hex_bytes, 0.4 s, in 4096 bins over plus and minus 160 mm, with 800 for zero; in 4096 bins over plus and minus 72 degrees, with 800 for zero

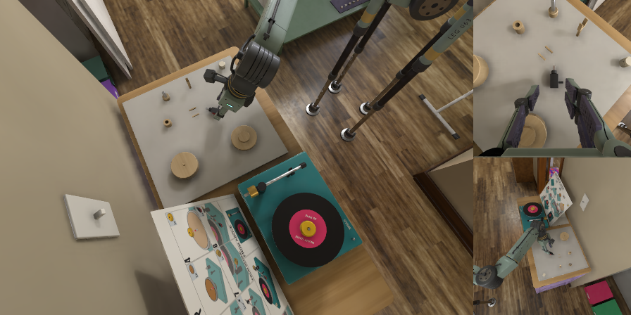R -67 618 342, -38 91 13, 34 0 94, 47. Base. Camera 683, -4 96 29, 100 4 0

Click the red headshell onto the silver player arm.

8168228178008008009BF800800800
